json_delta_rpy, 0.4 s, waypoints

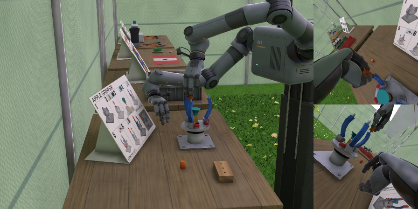R 639 -85 932, 9 49 -86, 15 85 50, 16, tips 16 24 123, 26 69 125, 6 44 75, -13 40 66. L 593 75 1096, -2 -1 -100, -66 -75 2, 11, tips 18 -33 123, 25 -60 124, 6 -61 124, -14 -43 56. Base. Camera 1336 1392 1510, -39 -87 -29, -91 42 -2

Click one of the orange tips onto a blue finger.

{"right": {"position": {"x": -0.4, "y": 0.2, "z": -0.2}, "grip": 0.16, "thumb": {"thumb_x": 0.1, "thumb_y": -0.1, "thumb_z": 0.0}, "index": {"index_x": 0.3, "index_y": -0.1, "index_z": -0.3}, "middle": {"middle_x": 0.0, "middle_y": 0.0, "middle_z": 0.1}, "ring": {"ring_x": -0.2, "ring_y": 0.0, "ring_z": -0.3}}, "left": {"position": {"x": 0.1, "y": 0.4, "z": -4.3}, "grip": 0.00, "thumb": {"thumb_x": 2.0, "thumb_y": -28.0, "thumb_z": -12.0}, "index": {"index_x": -1.0, "index_y": 12.8, "index_z": -4.5}, "middle": {"middle_x": 0.0, "middle_y": 14.7, "middle_z": -7.2}, "ring": {"ring_x": 0.1, "ring_y": 0.0, "ring_z": -0.1}}, "base": {"forward": 0.2, "left": 0.0, "turn_left": 0.0}}
